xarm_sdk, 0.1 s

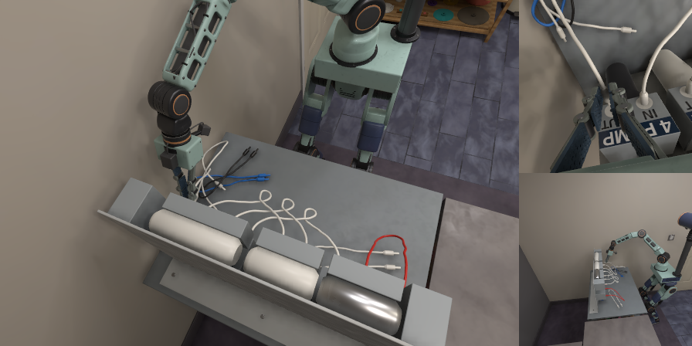R 662 -262 218, 37 1 -93, 0 100 0, 13. Base. Camera 858 149 948, -38 -30 -87, -40 90 -14
arm.set_servo_cartesian([662.5, -262.1, 217.9, 179.8, 21.8, -179.8])
arm.set_gripper_position(77)
base.move(0.0, 0.0, 0.0)

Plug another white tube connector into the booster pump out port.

arm.set_servo_cartesian([666.6, -262.0, 216.9, 179.9, 22.1, -179.8])
arm.set_gripper_position(0)
base.move(0.1, 0.0, 0.0)
